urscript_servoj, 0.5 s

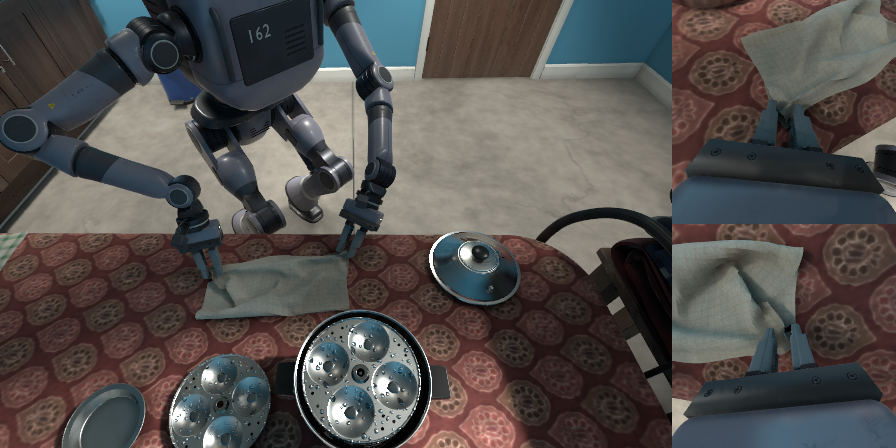R joints -6 77 -34 122 -151 60 85, 335 -414 523, 36 -19 -91, -49 -87 -2, 22. L joints 53 -6 -73 42 88 -38 128, 522 -138 524, 16 -72 -67, -97 -23 1, 22. Torso joints 141. Camera 873 -477 1211, -48 42 -77, 69 73 -3
servoj([-0.1005, 1.3431, -0.5897, 2.1261, -2.6381, 1.0469, 1.4816]) # right
rq_move(195) # right
servoj([0.9291, -0.0983, -1.2763, 0.7274, 1.5405, -0.6657, 2.2337]) # left
rq_move(196) # left
set_torso([0.141])

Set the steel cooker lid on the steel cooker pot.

servoj([-0.1848, 1.5183, -0.5767, 2.1804, -2.6219, 0.9339, 1.5921]) # right
rq_move(157) # right
servoj([0.9466, -0.0100, -1.2702, 0.8435, 1.5224, -0.7010, 2.2905]) # left
rq_move(158) # left
